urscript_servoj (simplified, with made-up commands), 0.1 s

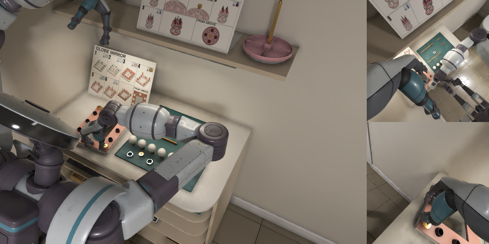R joints 117 22 -92 120 85 -52 -3, 474 191 51, 0 0 -100, -18 98 0, 35, tips 26 30 154, 34 86 155, 9 86 154. L joints 163 39 -88 82 132 -115 45, 574 154 588, -68 0 -74, -71 27 65, 119, tips 21 14 152, 30 -130 154, 6 -130 154. Torso joints 351. Base. Camera -89 -512 1017, 65 28 -70, 42 -91 3
right: servoj([2.0444, 0.3917, -1.6140, 2.0952, 1.4849, -0.9035, -0.0530])
right: rq_move(180)
right: set_thumb([0.026, 0.030, 0.154])
right: set_index([0.034, 0.086, 0.155])
right: set_middle([0.009, 0.086, 0.154])
left: servoj([2.8381, 0.6747, -1.5361, 1.4292, 2.3074, -2.0150, 0.7938])
left: rq_move(0)
left: set_thumb([0.021, 0.014, 0.152])
left: set_index([0.030, -0.130, 0.154])
left: set_middle([0.006, -0.130, 0.154])
set_torso([0.351])
set_base([0.000, 0.000, 0.0000])

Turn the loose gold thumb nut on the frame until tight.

right: servoj([2.0398, 0.3767, -1.6086, 2.0606, 1.4981, -0.9051, -0.0803])
right: rq_move(186)
right: set_thumb([0.021, 0.034, 0.153])
right: set_index([0.034, 0.085, 0.155])
left: servoj([2.8377, 0.6737, -1.5363, 1.4283, 2.3073, -2.0146, 0.7939])
set_base([0.000, 0.000, -0.0003])
